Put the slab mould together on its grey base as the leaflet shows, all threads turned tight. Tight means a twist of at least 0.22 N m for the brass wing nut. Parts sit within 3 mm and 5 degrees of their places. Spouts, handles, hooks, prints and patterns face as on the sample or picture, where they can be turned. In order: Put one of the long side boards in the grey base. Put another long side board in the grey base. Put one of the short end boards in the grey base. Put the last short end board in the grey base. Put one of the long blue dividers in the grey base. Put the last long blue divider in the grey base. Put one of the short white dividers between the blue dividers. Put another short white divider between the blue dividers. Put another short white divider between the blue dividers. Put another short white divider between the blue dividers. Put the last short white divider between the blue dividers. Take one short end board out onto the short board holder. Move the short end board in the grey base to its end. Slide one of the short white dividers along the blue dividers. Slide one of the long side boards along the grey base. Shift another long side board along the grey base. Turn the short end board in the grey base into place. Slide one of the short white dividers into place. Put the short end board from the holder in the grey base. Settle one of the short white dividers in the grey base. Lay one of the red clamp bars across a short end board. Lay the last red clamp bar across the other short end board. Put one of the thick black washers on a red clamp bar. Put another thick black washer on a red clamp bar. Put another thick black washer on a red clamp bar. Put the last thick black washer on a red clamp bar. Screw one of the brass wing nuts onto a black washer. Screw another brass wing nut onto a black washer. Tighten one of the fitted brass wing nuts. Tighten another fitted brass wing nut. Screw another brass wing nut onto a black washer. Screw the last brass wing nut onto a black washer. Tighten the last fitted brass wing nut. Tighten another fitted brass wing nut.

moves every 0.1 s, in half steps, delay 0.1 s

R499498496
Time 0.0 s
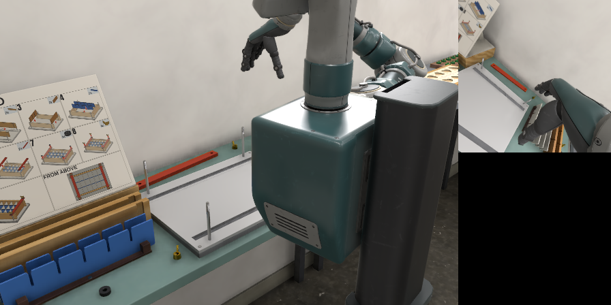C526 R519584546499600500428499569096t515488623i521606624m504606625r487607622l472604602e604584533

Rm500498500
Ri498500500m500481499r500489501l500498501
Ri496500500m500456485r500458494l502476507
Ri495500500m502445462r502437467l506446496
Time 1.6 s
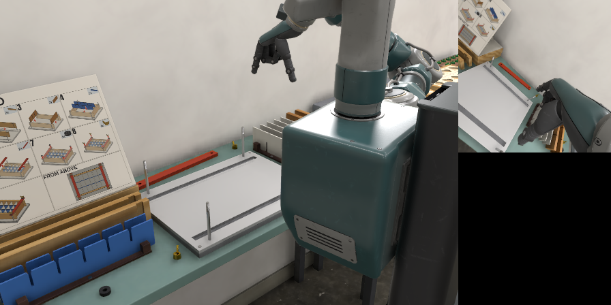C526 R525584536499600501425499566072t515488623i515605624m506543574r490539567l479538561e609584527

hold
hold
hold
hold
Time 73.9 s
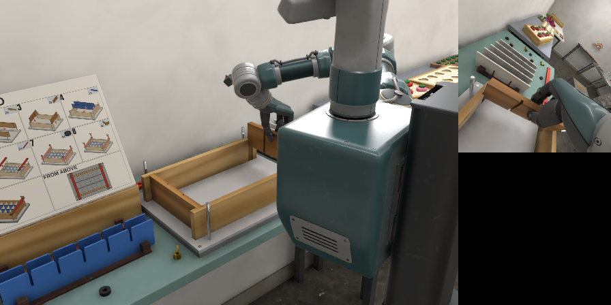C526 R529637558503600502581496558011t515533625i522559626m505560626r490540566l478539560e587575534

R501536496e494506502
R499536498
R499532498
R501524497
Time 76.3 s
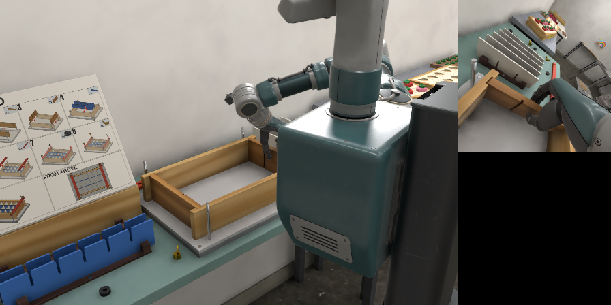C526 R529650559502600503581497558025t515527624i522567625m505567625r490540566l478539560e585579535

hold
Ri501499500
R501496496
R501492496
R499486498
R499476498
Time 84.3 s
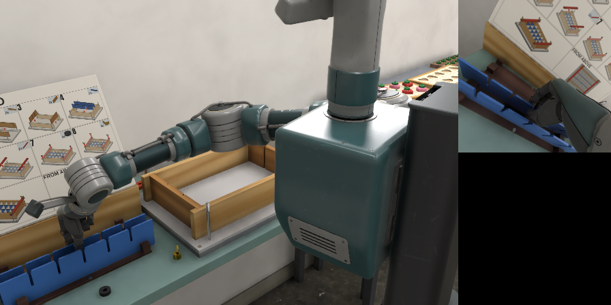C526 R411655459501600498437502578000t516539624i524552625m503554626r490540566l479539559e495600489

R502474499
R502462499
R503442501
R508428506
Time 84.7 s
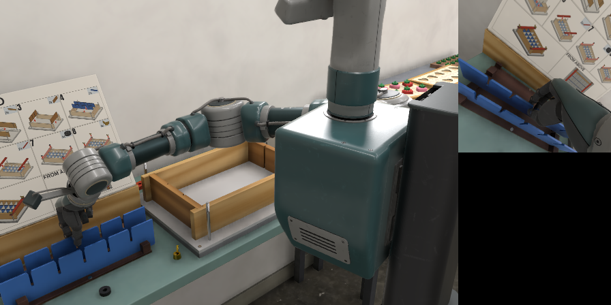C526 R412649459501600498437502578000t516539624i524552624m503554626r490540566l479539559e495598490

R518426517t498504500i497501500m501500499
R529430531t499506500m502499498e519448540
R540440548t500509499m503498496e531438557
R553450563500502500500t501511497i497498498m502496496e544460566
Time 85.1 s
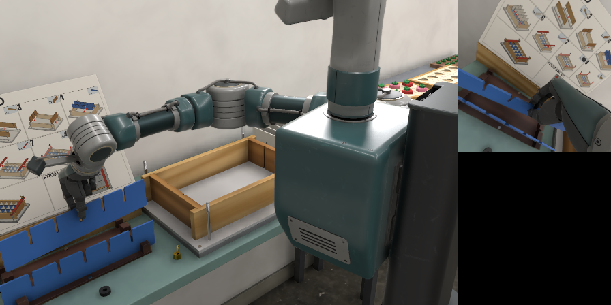C526 R416633464500600498437501578001t514539625i521554625m504556625r490540566l479539559e497589495

R563462572t501511496i498495497m500495497
R568470577t501511494i499491496m499493499
R571478580e576488575
R573484578500502500500e578490568
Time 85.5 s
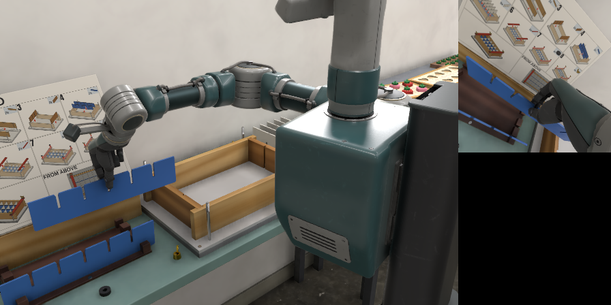C526 R430626481500600498438501578000t514540624i519555624m505554625r490540566l479539559e509583511

R575490577e585496563
R577496577e587504556
R577498577e592504551
R576502575e599504546
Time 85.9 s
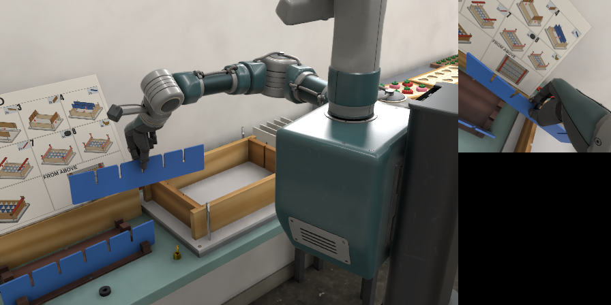C526 R446624498500600498438501579000t514539624i519554624m505553625r490540566l479539559e528582525

R578502574e598506538
R579502571e600516531
R579502571
R581504571
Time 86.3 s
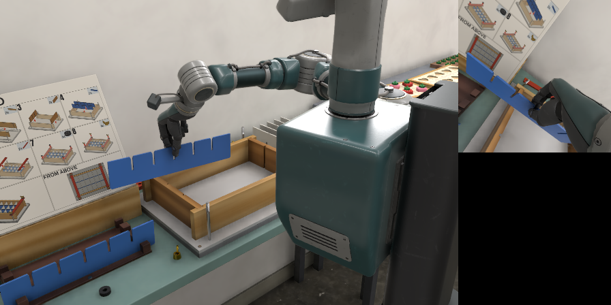C526 R463625515500600498438501579000t514539624i519554624m505553625r490540566l479539559e550584534

R581500571502498499500
R580504567
R571506559
R559510548
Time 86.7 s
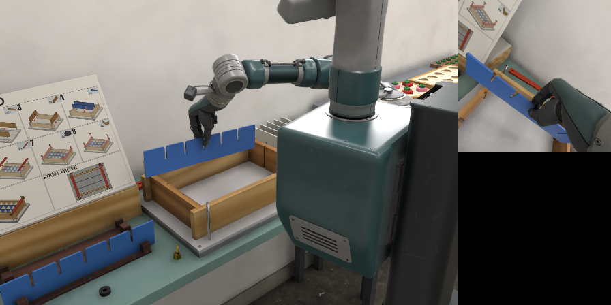C526 R481626531500600499438501578000t514539624i519554624m505553625r490540566l479539559e573586536

R542512533500498500500
R527512521
R514508510
R504506501
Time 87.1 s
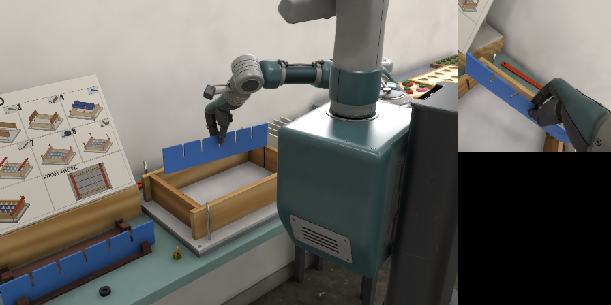C526 R489628538500600499437501578000t514539624i519554624m505553625r490540566l479539559e586587535

hold
hold
R499498498
hold
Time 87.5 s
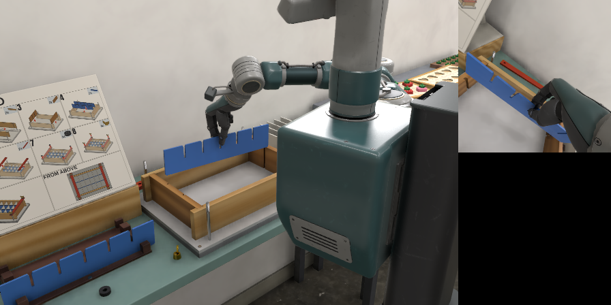C526 R489629539500600499437501578000t514539624i519554624m505553625r490540566l479539559e587588535

hold
hold
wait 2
R499498496e500492500
hold
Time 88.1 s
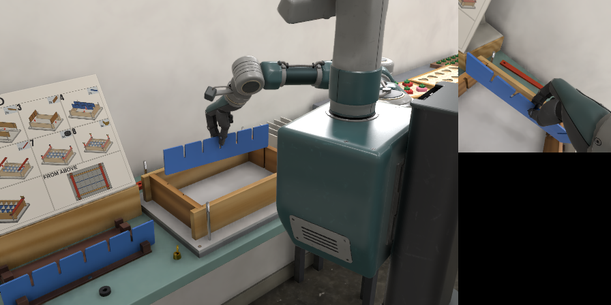C526 R489629539500600499437501578000t514539624i519554624m505553625r490540566l479539559e587588535

hold
R501498496
hold
hold
hold
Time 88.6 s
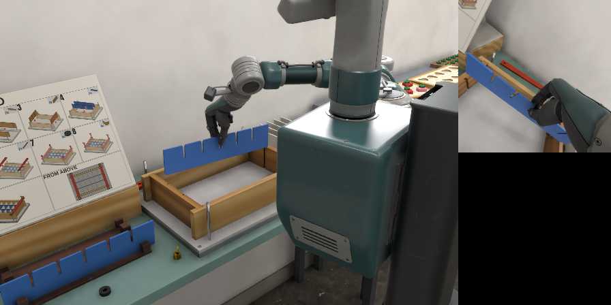C526 R489629538500600499437501578000t514539624i519554624m505553625r490540566l479539559e587587535

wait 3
R499500496502498499500
R499502496506496498500
R498506494508496498500
R498506494508496498500
R498506494508496500500
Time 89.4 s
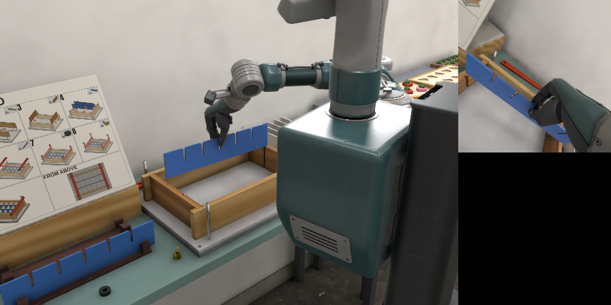C526 R489630538501600503435499576000t514539624i519554624m505553625r490540566l479539559e586587535

R501508496506496500500
R501508496
R501508496
R499508496
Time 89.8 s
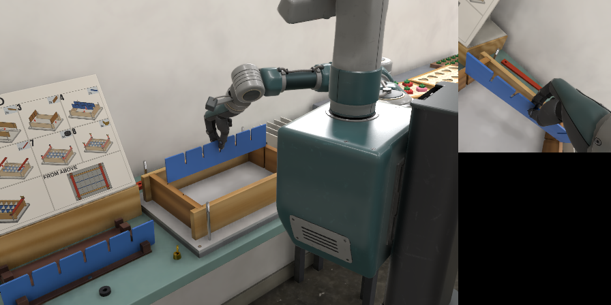C526 R489632538501600506433496575000t514539624i519554624m505553625r490540566l479539559e586588535

R499508496
R499506498502500499500
R499506498
R501506497
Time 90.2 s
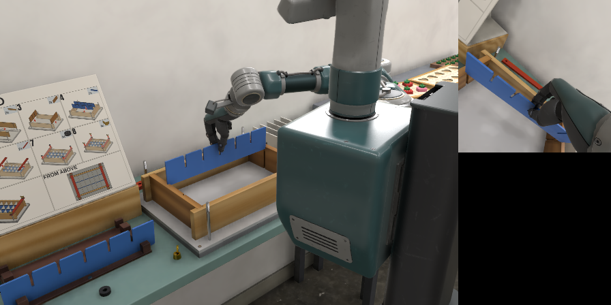C526 R489634538502600507433496574000t514539624i519554624m505553625r490540566l479539559e586589535

R501504497
R501504497
hold
hold
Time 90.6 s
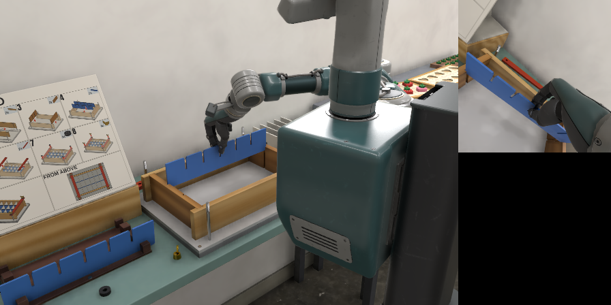C526 R489636538502600507433496574000t514539624i519554624m505553625r490540566l479539559e586589535

hold
R501504496
R501512496
R499522496
R499530498
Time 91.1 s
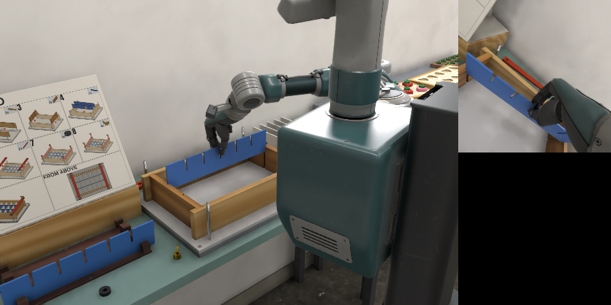C526 R489637538502600507433496574000t514539624i519554624m505553625r490540566l479539559e586590535

R501536497
R501538497
R499534498
R499532496
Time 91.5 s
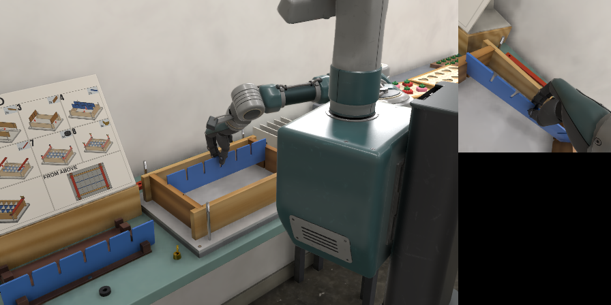C526 R489645538502600507433496574000t514539624i519554624m505553625r490540566l479539559e586593535

R501524497
R501516497500498500500
R501508497
R501504497
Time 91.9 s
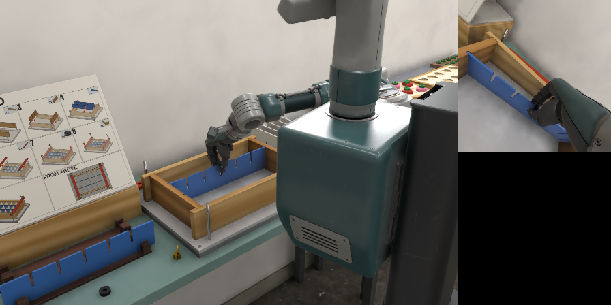C526 R489650538502600507433496574000t514539624i519554624m505553625r490540566l479539559e586595534

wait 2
Rt500501500i501499500m500501500
Rt501500500i500499500m500499500
R499498496t500499500i500501500m500501500
Rt500499500i499501500m500501500
R499496498t500498500i499502500m500503500
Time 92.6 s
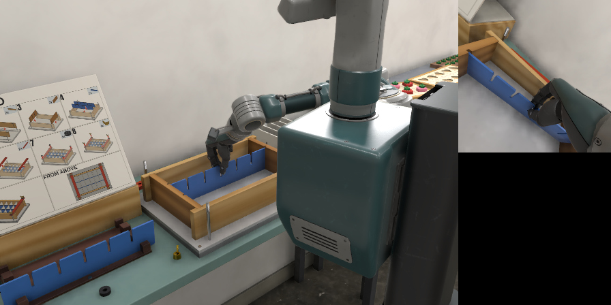C526 R489651538502600507433496574002t515538624i519555624m505554625r490540566l479539559e586595534

R499490498i499503500
R499478496t500498500i500502500m500503500
R498468492t500498500i502502500m500504500e496486501
R486462483t500498500i504502501m501503500e485482505
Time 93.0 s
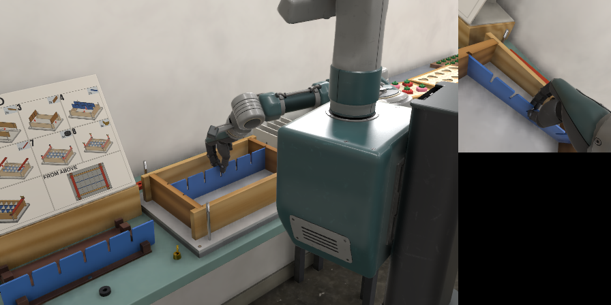C526 R489649538502600507433496574007t514536624i518557624m505557625r490540566l479539559e586594534

R474460470i503502501
R458466454500502500500i503502500m501501500
R443474440498502501500t501499500i502501500
R433484429
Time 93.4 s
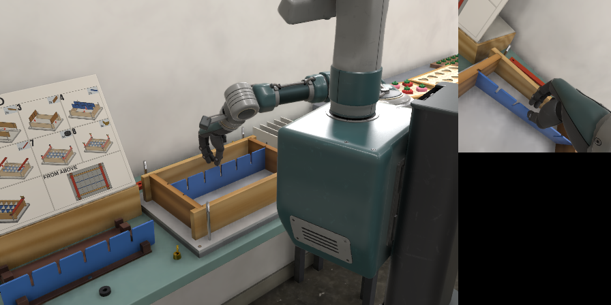C526 R483641532501600507433496574011t514534624i522560625m506560625r490540566l479539559e579592536

R427492422498502501500e401504498
R424496419e392502490
R424498419498502501500e391504482
R426500418e395510474
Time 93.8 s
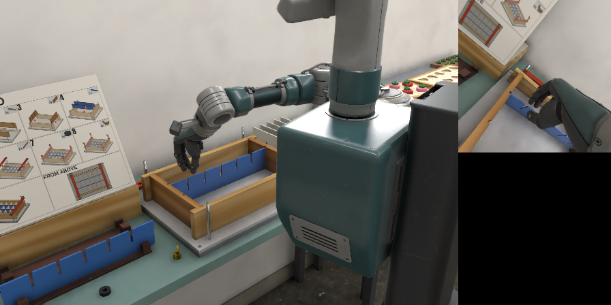C526 R468639516501600505434497575012t515533624i523560625m506560625r490540566l479539559e557593535

R428504418498502501500e400508469
R428508418498504501500e402508462
R428508418
R428508418498502501500
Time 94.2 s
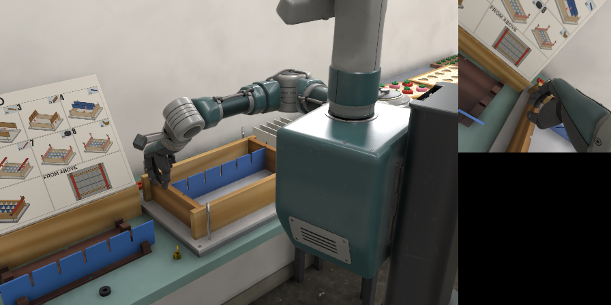C526 R452640499501600503436498577012t515533624i523560625m506560625r490540566l479539559e534594528

R429508415498502501500
R431508415498502501500e417504436
R434506412498502501500e421500430
R436502411e429500428
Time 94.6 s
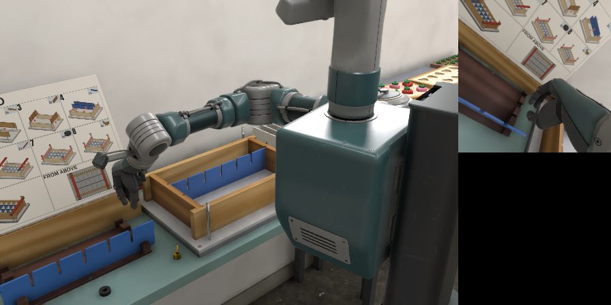C526 R436642481502600501437500578012t515533624i523560625m506560625r490540566l479539559e514596515

R439502412497500503500e434502424
R443506419
R450510428
R464510444498500501500
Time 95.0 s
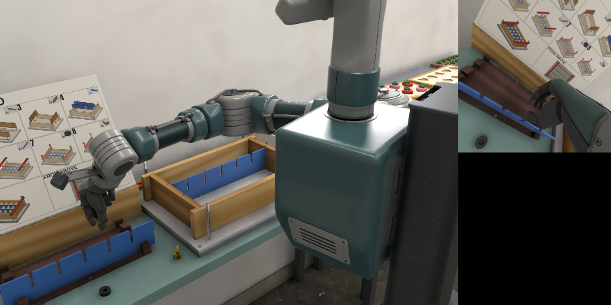C526 R422643462501600500437501578012t515533624i523560625m506560625r490540566l479539559e500597499

R475510462
R488510481
R497508490
R501504497
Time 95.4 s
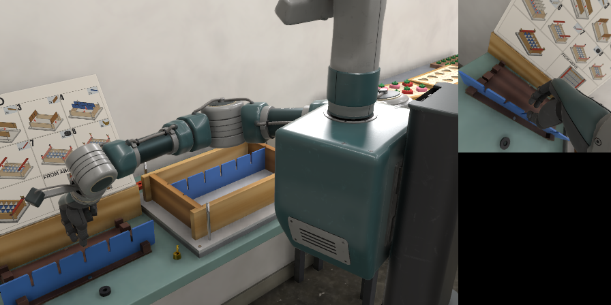C526 R416646453501600499438502578012t515533624i523560625m506560625r490540566l479539559e495598489

hold
hold
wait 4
R503500501
hold
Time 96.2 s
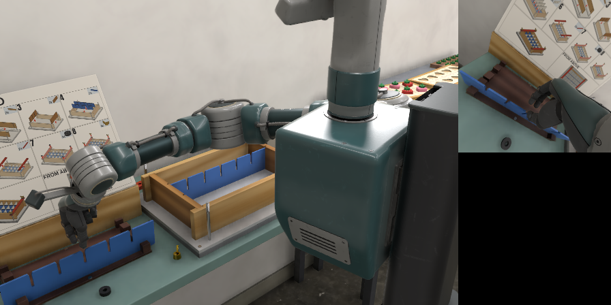C526 R416646453501600499437502578012t515533624i523560625m506560625r490540566l479539559e495599489

hold
hold
R503500495503500503500
R506504494506500506500
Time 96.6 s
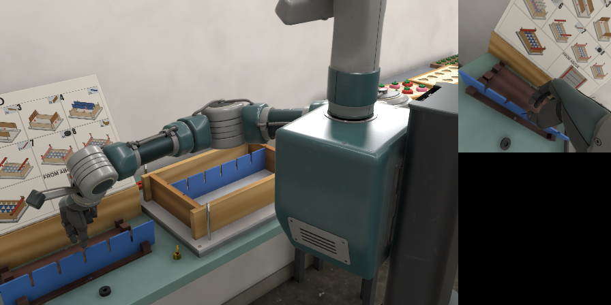C526 R416646453501600499437501578012t515533624i523560625m506560625r490540566l479539559e495599489

R508510491509500508500
R506516494511500507500
R505520494
R503524497
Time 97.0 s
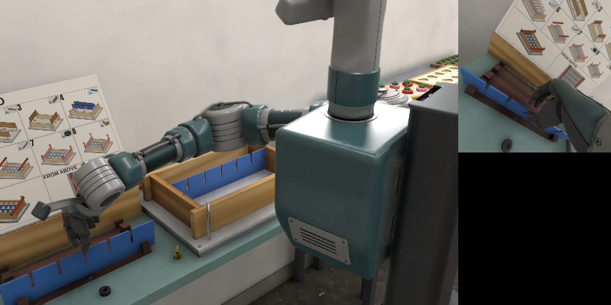C526 R417649452495600505438493578012t515533624i523560625m506560625r490540566l479539559e495600489

R502524499501502502500e502506499
R502520499
R502514499500500500500
R502510499
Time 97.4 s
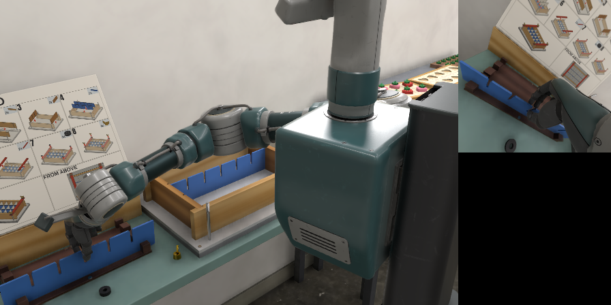C526 R417654452495600506438492578012t515533624i523560625m506560625r490540566l479539559e495601488

hold
hold
hold
Rt501508500i497492499m498494500
hold
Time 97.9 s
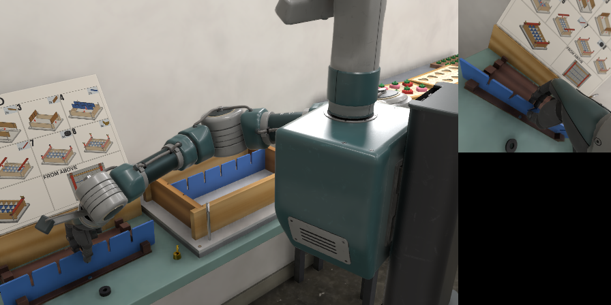C526 R417655452495600506438493578012t515533624i523560625m506560625r490540566l479539559e495602488

Ri498493499
Rt500504499i500496499
Rt500506498i500494498
Rt500509497i500492497m500498500
Rt500511496i499490496
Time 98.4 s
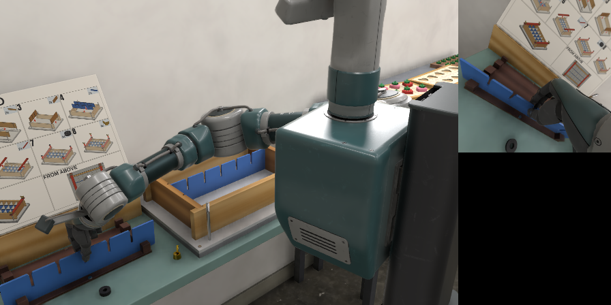C526 R417655452495600506438493578000t516539624i521553625m504555626r490540566l479539559e495602488

Rt500512496i499489496m500497500
Rt500514495i499488495
Rt500516495i499487495m500497499
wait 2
R502496499
R500488500
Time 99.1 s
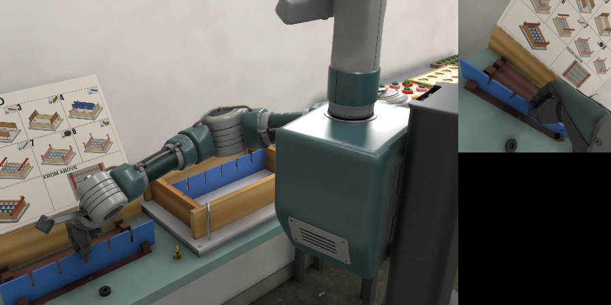C526 R417655452495600506438493578000t515540625i521553625m504554626r490540566l479539559e495602488

R500474500
R501460497
R504442501
R508430504
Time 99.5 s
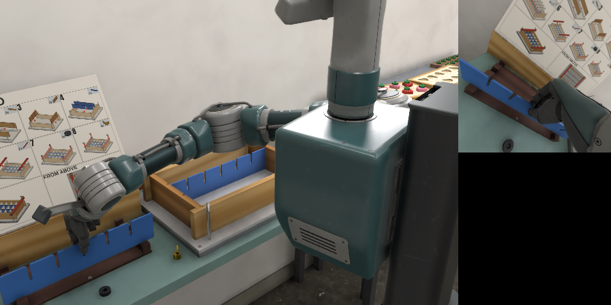C526 R417648452495600506438493578000t515540625i521553625m504554626r490540566l479539559e495600488

R519426513e505452523
R533430523e514438538
R550438539e528430556
R564450549497500499500
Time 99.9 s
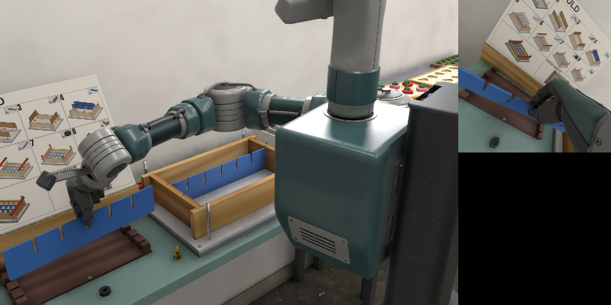C526 R422633456495600506438492578000t514540625i521552625m504555626r490540566l479539559e496590494

R576460560497500497500e558460576
R581470565e566470578
R582476568499500496500e575486577
R581484571e579496571
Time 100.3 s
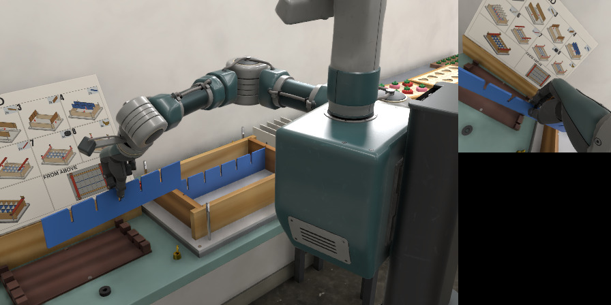C526 R438625470496600504438494578000t514540625i521552625m504555626r490540566l479539559e508580509

R580492573497502497500e586496567
R578496574
R576500575
R577504577499500498500
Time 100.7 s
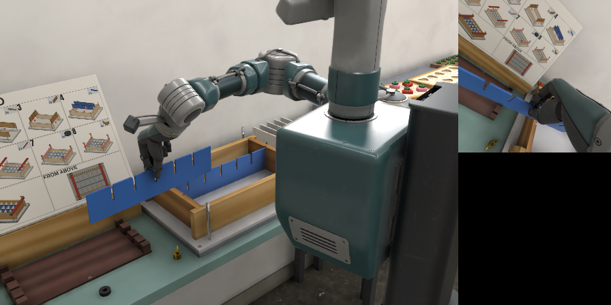C526 R456623486497600502438496579000t514540625i521552625m504555626r490540566l479539559e527580524

R578504576499500496500
R579504571e613504533
R580504569497500499500e621500525
R582502568497500499500
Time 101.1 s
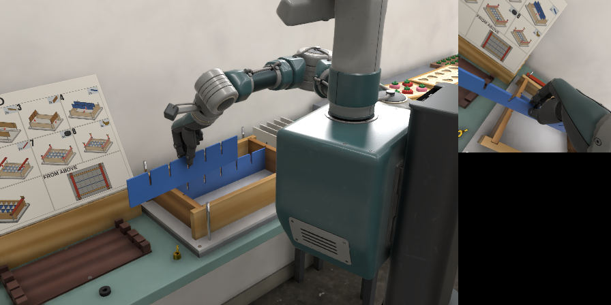C526 R473625503498600501438498578000t514540625i521552625m504555626r490540566l479539559e551582534

R586500565499500496500
R584504561499500496500
R573506552
R562508543499500498500
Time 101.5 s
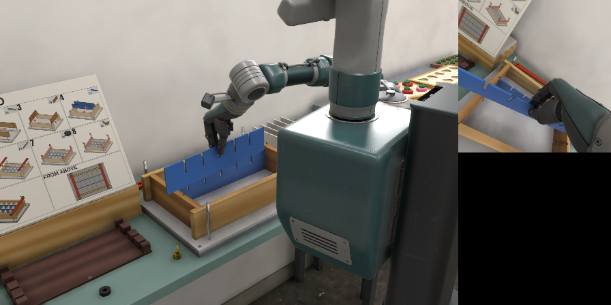C526 R491626518500600500438500579000t514540625i521552625m504555626r490540566l479539559e578583536

R546510532
R529512520
R513510508
R504506501
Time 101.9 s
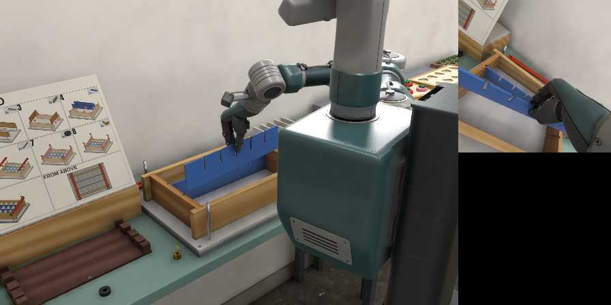C526 R500628525500600500438501579000t514540625i521552625m504555626r490540566l479539559e593585533

hold
hold
hold
hold
hold
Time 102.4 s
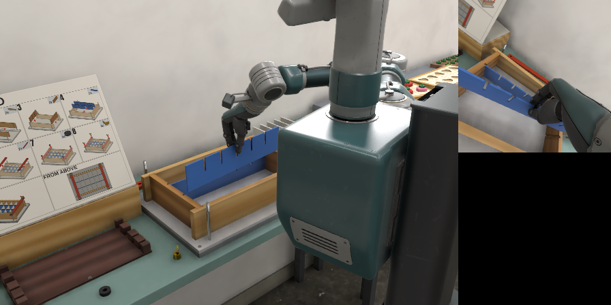C526 R500629525500600500438501579000t514540625i521552625m504555626r490540566l479539559e594585533

hold
hold
R499500496
R498500494
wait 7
R499500498500502500500
R501502497501506502500
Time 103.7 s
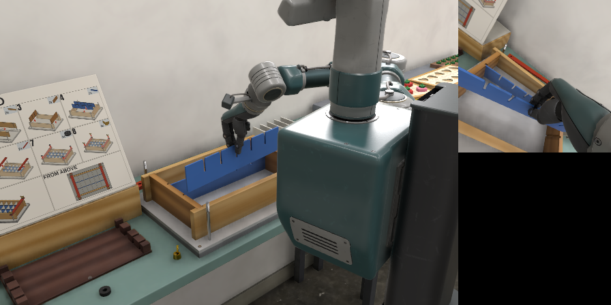C526 R500629524500600500438501579000t514540625i521552625m504555626r490540566l479539559e594585533

R501504496503508501500
R501504496504510501500
R501506496504510501500
R501508497504508501500
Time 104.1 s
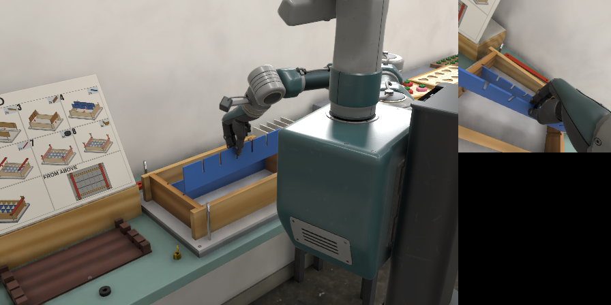C526 R500630524500600501443499582000t514540625i521552625m504555626r490540566l479539559e592586533

R501508497503506501500
R501506496
R501508496
R499508496
